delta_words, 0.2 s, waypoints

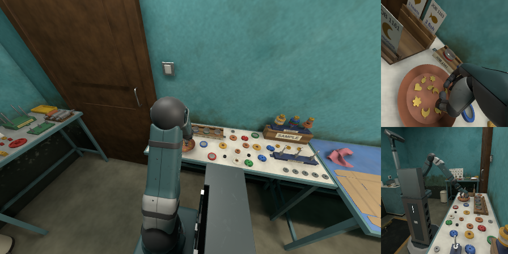R -21 673 641, 0 100 0, 14 0 99, 5, tips 18 32 106, 18 61 108, 7 43 74. Base. Head -79 39. Camera 1497, 0 63 77, 100 0 0

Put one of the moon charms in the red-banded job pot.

R right 0 tipaway 0 open 1t500500500i500500500m500500500 B500500500 E500500
